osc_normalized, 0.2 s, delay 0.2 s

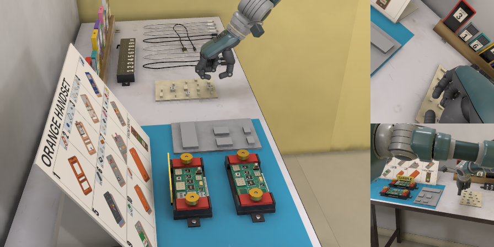R 462 -331 64, 1 1 -100, 100 2 1, 11, tips 17 29 107, 17 65 108, 6 44 74, -10 40 66, -22 39 60. Base. Camera 631 740 616, -7 -84 -54, -100 9 -2

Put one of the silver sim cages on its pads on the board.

[0.007, -0.027, -0.122, 0.003, -0.002, -0.019, 0.77, 0.000, 0.000, 0.000, 0.000, 0.000, 0.000, 0.000, 0.000, 0.000, 0.000, 0.000, 0.000, 0.000, 0.000, 0.000, 0.000, 0.000, 0.000]
